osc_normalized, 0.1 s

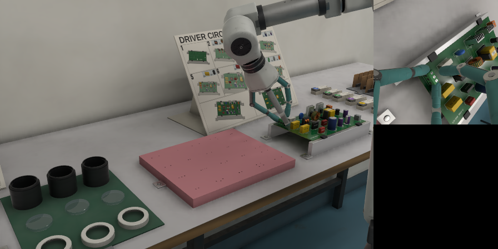R 318 -579 57, -27 -52 -81, -95 1 31, 20, tips 0 -18 199, 11 6 198, -16 10 200. Base. Camera 47 425 457, 46 -80 -38, -87 -50 0

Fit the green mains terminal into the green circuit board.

[-0.005, -0.001, -0.001, 0.000, 0.000, 0.000, 0.75, 0.000, -0.007, 0.000, 0.005, 0.006, 0.000, 0.000, 0.000, 0.000, 0.000, 0.000, 0.000]
